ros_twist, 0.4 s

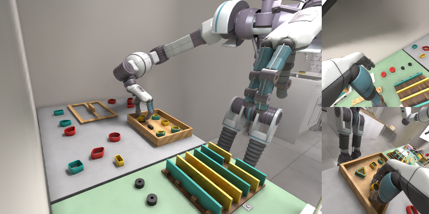R 496 -317 45, 0 1 -100, -33 94 1, 23, tips 22 37 153, 33 79 154, 9 81 154. L 598 280 333, 0 0 -100, -100 0 0, 119, tips 22 14 152, 30 -130 154, 6 -130 154. Base. Camera 991 404 416, -61 -72 -34, -78 63 7

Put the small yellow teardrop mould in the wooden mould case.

right_twist: {linear: {x: -0.001, y: 0.001, z: -0.018}, angular: {x: 0.00, y: 0.00, z: 0.00}}
right_gripper: {position: 0.008}
right_thumb: {thumb_x: 0.000, thumb_y: 0.000, thumb_z: 0.000}
right_index: {index_x: 0.000, index_y: 0.000, index_z: 0.000}
right_middle: {middle_x: 0.000, middle_y: 0.000, middle_z: 0.000}
left_twist: {linear: {x: 0.000, y: 0.000, z: 0.000}, angular: {x: 0.00, y: 0.00, z: 0.00}}
left_gripper: {position: 0.119}
left_thumb: {thumb_x: 0.000, thumb_y: 0.000, thumb_z: 0.000}
left_index: {index_x: 0.000, index_y: 0.000, index_z: 0.000}
left_middle: {middle_x: 0.000, middle_y: 0.000, middle_z: 0.000}
cmd_vel: {linear: {x: 0.000, y: 0.000}, angular: {z: 0.000}}
